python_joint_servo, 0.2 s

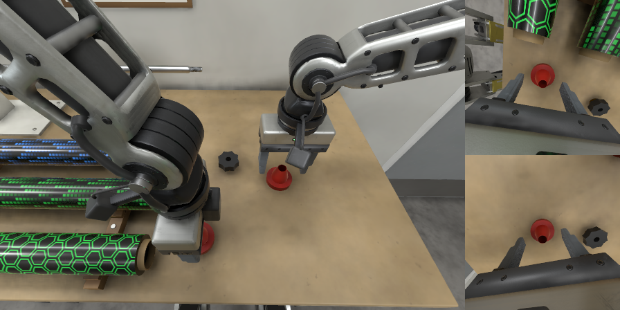R joints 111 33 -115 119 -81 70 -99, 358 -103 53, 0 0 -100, 0 100 0, 73. L joints 143 1 -133 139 -63 30 9, 231 61 52, 0 0 -100, 100 0 0, 73. Torso joints 321. Base. Head 0 51. Camera 116 0 388, 63 0 -78, 0 -100 0
right.servo_j([1.932, 0.569, -2.016, 2.083, -1.414, 1.218, -1.722])
right.gripper.move(0.073)
left.servo_j([2.503, 0.018, -2.325, 2.425, -1.096, 0.526, 0.165])
left.gripper.move(0.073)
torso.move(0.321)
base.move(0.000, 0.000, 0.000)
head.move(0.001, 0.889)

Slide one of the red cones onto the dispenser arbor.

right.servo_j([1.880, 0.557, -2.047, 2.072, -1.480, 1.180, -1.706])
left.servo_j([2.479, -0.085, -2.393, 2.417, -1.190, 0.412, 0.254])
head.move(0.002, 0.887)
